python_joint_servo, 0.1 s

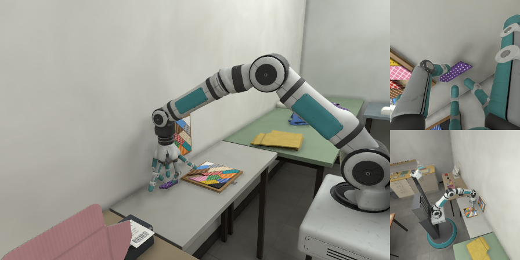R joints -10 42 77 0 60 18, 690 108 34, 0 0 -100, 99 -14 0, 41, tips 0 -29 146, 113 -36 129, 17 23 147, -17 23 147, -113 -37 129. Torso joints 412. Base. Camera 48 778 542, 57 -76 -32, -81 -59 -4
arm.servo_j([-0.168, 0.734, 1.351, 0.003, 1.053, 0.309])
arm.gripper.move(0.041)
arm.move_thumb(0.000, -0.029, 0.146)
arm.move_index(0.113, -0.036, 0.129)
arm.move_middle(0.017, 0.023, 0.147)
arm.move_ring(-0.017, 0.023, 0.147)
arm.move_little(-0.113, -0.037, 0.129)
torso.move(0.412)
base.move(0.000, 0.000, 0.000)

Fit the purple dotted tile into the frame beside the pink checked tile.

arm.servo_j([-0.168, 0.744, 1.365, 0.003, 1.029, 0.310])
arm.move_thumb(0.000, -0.028, 0.146)
arm.move_middle(0.017, 0.023, 0.146)
arm.move_little(-0.112, -0.036, 0.130)
